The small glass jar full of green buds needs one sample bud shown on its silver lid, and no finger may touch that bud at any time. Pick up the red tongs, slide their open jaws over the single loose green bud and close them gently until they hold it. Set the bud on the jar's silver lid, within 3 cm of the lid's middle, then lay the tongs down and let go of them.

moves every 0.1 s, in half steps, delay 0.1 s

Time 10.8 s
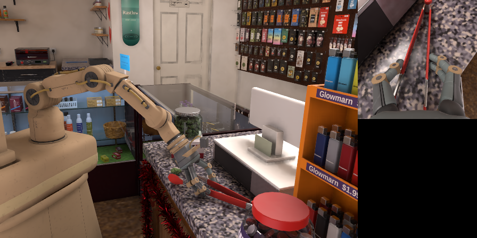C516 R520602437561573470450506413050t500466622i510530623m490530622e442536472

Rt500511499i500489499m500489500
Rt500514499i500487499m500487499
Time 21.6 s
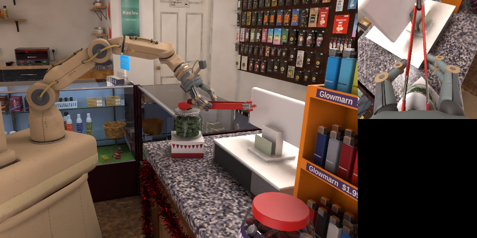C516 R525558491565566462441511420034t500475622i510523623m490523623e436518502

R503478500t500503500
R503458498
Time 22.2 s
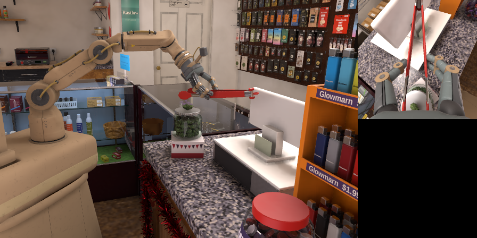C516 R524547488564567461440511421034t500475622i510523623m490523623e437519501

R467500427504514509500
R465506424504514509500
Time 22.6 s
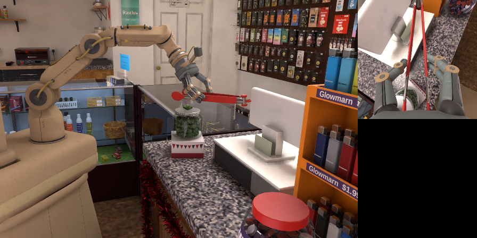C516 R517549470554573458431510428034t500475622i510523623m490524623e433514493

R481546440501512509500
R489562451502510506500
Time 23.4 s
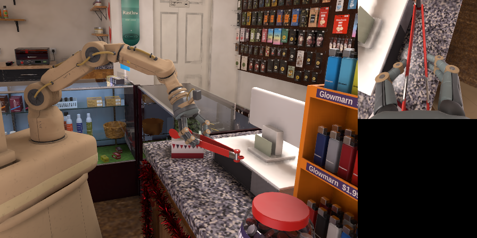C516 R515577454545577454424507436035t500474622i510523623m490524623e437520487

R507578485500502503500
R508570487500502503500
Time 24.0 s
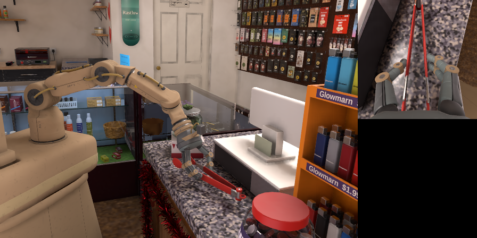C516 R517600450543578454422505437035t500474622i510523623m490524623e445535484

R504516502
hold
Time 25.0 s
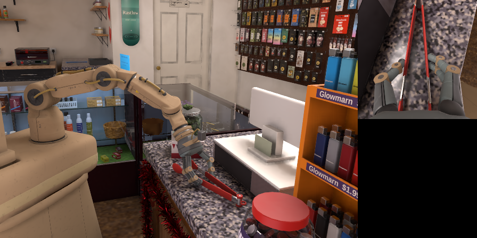C516 R518602450543578454422505437042t500470623i510526623m490526623e445537484

Rt500491499i500513499m500512499
Rt500488498i500513499m500515499
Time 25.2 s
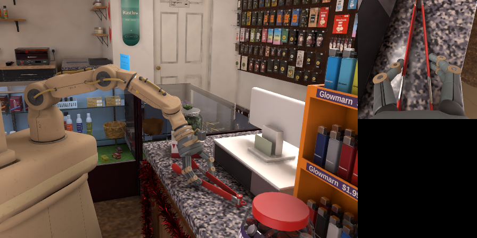C516 R518602450543578454422505437051t500466623i510531623m490531623e445537484

Rt500493499i500508499m500514499
Rt500498500i500503500m500510499
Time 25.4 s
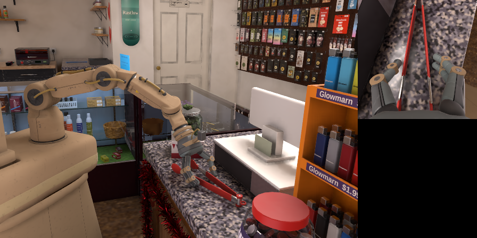C516 R518602450543578454422505437066t500459622i510538623m490540623e445537484

Rm500506500
R501496502m500503500
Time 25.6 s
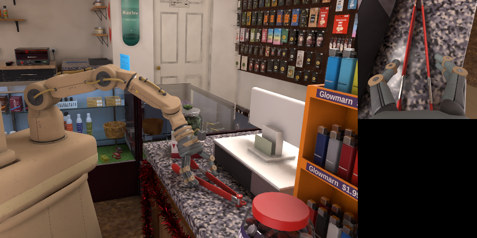C516 R518602450543578454422505437068t500459622i510539623m490544622e445537484

R498472501m500499500
R497444502m500495501
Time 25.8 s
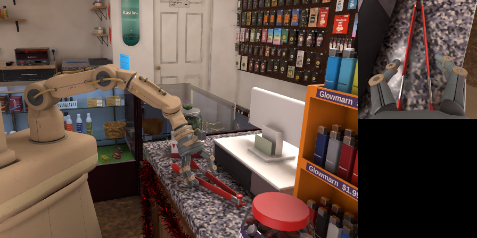C516 R518600450543577454422505437068t500460622i510539623m490545622e445535484

R486424505m500494501
R477414509
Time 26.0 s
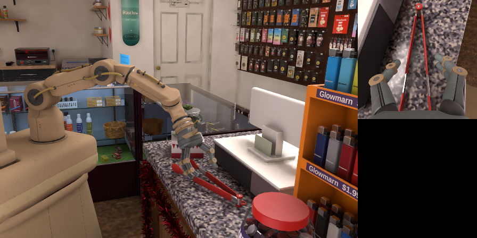C516 R517594450543578454422506437066t500460622i510539623m490543623e444533484

R477422509
R480440507
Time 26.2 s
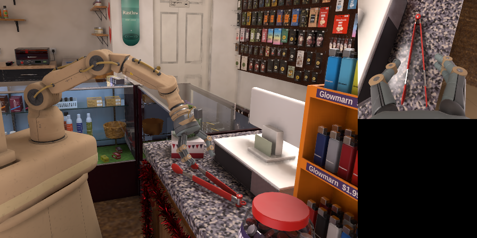C516 R514584451543577454422506437065t500460622i510539623m490540623e441526485

R490466503500502500500
hold
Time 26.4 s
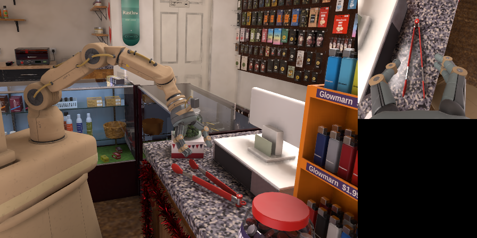C516 R513579451543577454422506437065t500460622i510539623m490539623e438521485

R501500502
hold
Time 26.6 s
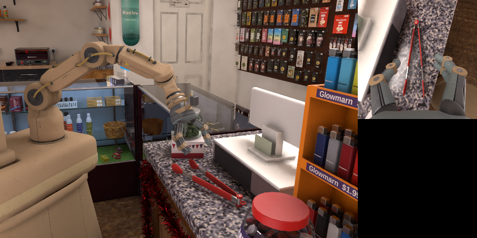C516 R512578451543577454422506438065t500460622i510539623m490539623e437520486

hold
hold
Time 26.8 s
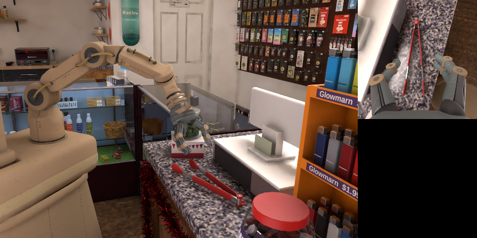C516 R512578451543577453422506438065t500460622i510539623m490539623e438520486

hold
hold
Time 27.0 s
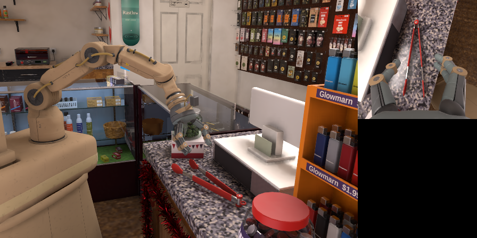C516 R512578451543577453422506438065t500460622i510539623m490539623e438520486

hold
hold
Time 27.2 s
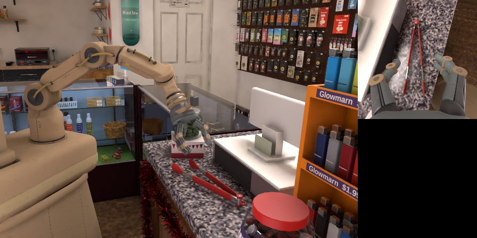C516 R512578451543577453422506438065t500460622i510539623m490539623e438520486

hold
hold
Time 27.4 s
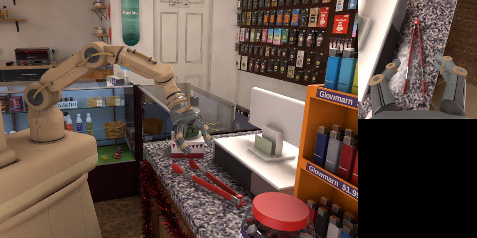C516 R512578451543577453422506438065t500460622i510539623m490539623e438520486

done
